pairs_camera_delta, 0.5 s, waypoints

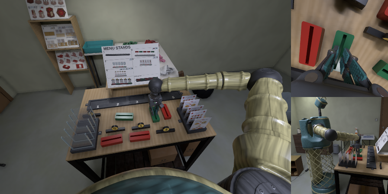R 59 100 854, 0 72 69, -97 16 -16, 16. Base. Head -19 44. Camera 681, 0 -72 -69

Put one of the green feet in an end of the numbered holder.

position x=-3 y=-2 z=-4 rotation rx=-0.2 ry=-0.1 rz=-0.1 grip=+1 | base forward=+0 left=+0 turn_left=+0.0
